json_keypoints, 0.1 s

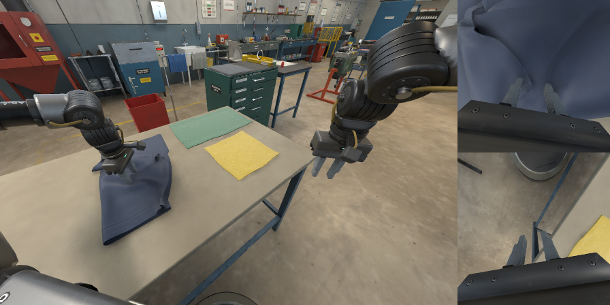R 476 -182 972, 0 0 -100, 1 100 0, 30. L 446 475 838, 5 1 -100, -96 -28 -5, 44. Base. Head 12 40. Camera 133 18 1293, 75 16 -64, 21 -98 0
{"right": {"points": [475.6, -182.0, 1091.6, 475.7, -207.1, 971.6, 476.2, -156.8, 971.6]}, "left": {"points": [439.7, 473.6, 958.1, 415.4, 466.3, 836.6, 476.6, 484.4, 840.0]}, "base": [0.0, 0.0, 0.000], "head": [0.209, 0.698]}

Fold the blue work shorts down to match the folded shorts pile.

{"right": {"points": [475.7, -181.8, 1091.6, 475.8, -206.9, 971.6, 476.3, -156.6, 971.6]}, "left": {"points": [446.1, 475.6, 959.1, 415.1, 466.3, 839.2, 476.5, 484.5, 839.0]}, "head": [0.211, 0.698]}
